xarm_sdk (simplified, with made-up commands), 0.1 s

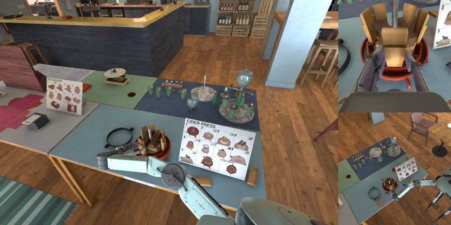R 619 595 142, 84 -27 -47, -31 -95 1, 41. Base. Camera 21 177 952, 74 27 -62, 31 -95 -4
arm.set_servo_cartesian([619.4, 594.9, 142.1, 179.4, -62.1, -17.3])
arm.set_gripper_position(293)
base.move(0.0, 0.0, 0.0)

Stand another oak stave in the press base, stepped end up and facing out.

arm.set_servo_cartesian([619.4, 594.9, 129.6, 179.4, -62.1, -17.2])
arm.set_gripper_position(228)
